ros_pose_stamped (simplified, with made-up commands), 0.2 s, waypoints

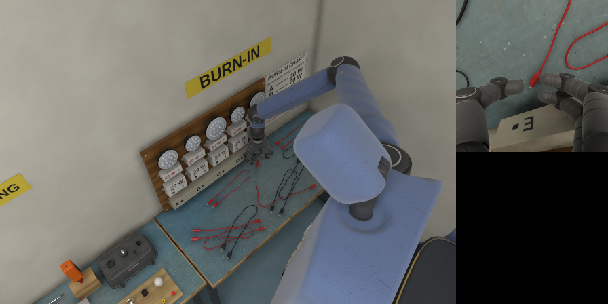R 705 -586 49, 6 -11 -99, 66 75 -4, 22, tips 0 -23 159, 15 22 160, -15 21 160. Base. Camera 8 395 1424, 47 -50 -73, -78 -61 -8
pose: {position: {x: 0.7049, y: -0.5865, z: 0.0492}, orientation: {x: 0.353, y: 0.933, z: -0.040, w: 0.047}}
gripper: {position: 0.0223}
thumb: {thumb_x: 0.0000, thumb_y: -0.0233, thumb_z: 0.1588}
index: {index_x: 0.0152, index_y: 0.0216, index_z: 0.1600}
middle: {middle_x: -0.0152, middle_y: 0.0215, middle_z: 0.1603}
base: {forward: 0.0000, left: 0.0000, turn_left: 0.000}

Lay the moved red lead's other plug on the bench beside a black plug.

pose: {position: {x: 0.7122, y: -0.5861, z: 0.0392}, orientation: {x: 0.348, y: 0.935, z: -0.038, w: 0.049}}
gripper: {position: 0.0227}
thumb: {thumb_x: 0.0000, thumb_y: -0.0236, thumb_z: 0.1588}
index: {index_x: 0.0152, index_y: 0.0219, index_z: 0.1604}
middle: {middle_x: -0.0152, middle_y: 0.0212, middle_z: 0.1604}
base: {forward: 0.0000, left: 0.0001, turn_left: 0.000}
